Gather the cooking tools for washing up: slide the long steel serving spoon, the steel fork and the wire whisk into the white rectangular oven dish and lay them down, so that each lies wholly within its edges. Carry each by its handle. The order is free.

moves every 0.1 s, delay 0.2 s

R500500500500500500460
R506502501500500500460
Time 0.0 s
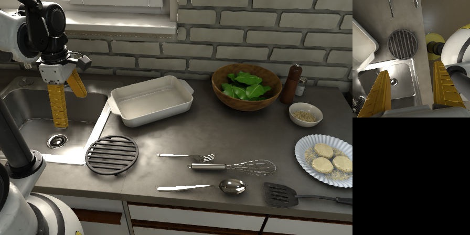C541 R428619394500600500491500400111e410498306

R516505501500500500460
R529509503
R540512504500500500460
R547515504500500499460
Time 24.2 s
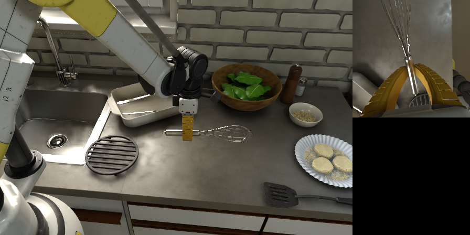C541 R506651409501600500492500400019e451518353

R470498541
R469499542
R469500542501499500500
R469501543
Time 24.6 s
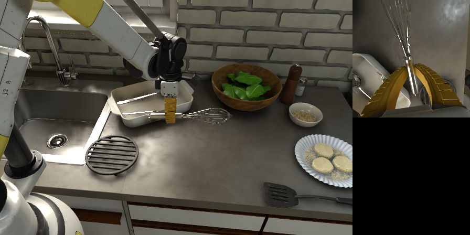C541 R492650427500600500494500400019e445520361

R469501541500499500500
R469502541
R469503542501498501500
R470504541
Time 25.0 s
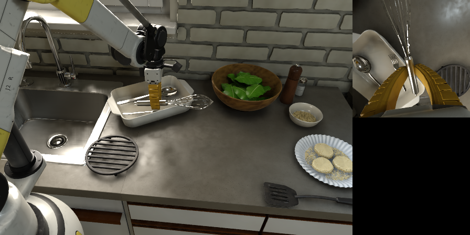C541 R478650445501600499495499400019e439525370

R470506541501499500500
R473508538501499500500
R479511528
R487512518
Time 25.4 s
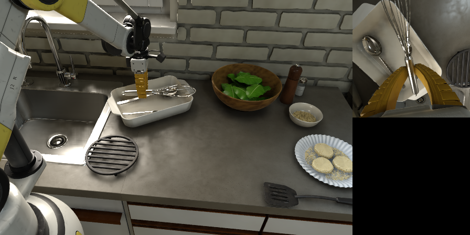C541 R465652463500600499497499400019e434532379

R495507508
hold
hold
hold
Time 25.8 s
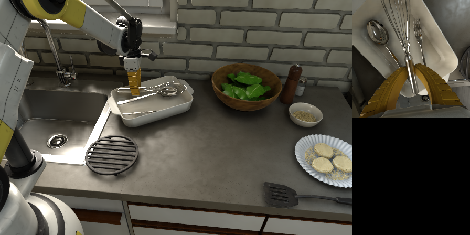C541 R460656470500600500498500400019e433536383

R501508498500499500500
R501517496
R501525497
R501529499
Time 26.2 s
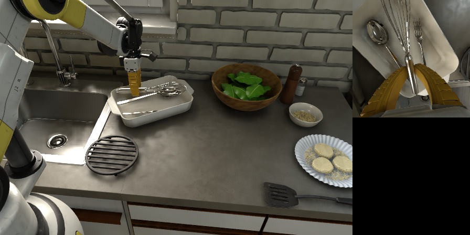C541 R460659469500600500499500400019e434537383

R500526500
R500519500
R500513500
R500508500500500500513
